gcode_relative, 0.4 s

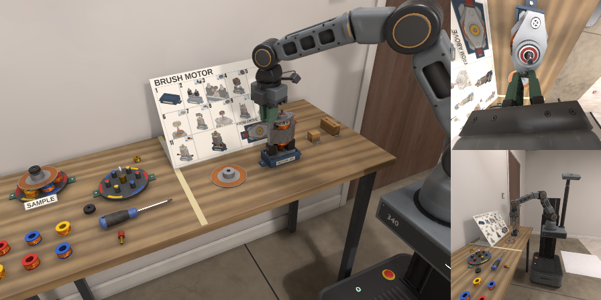R 350 -407 174, -1 2 -100, -35 94 2, 13. Base. Camera 777 345 634, -29 -78 -56, -92 39 -6

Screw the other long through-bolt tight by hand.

G91 G1 X-3.8 Y4.5 Z-1.0 A-0.2 B-0.5 C26.2 S0.4
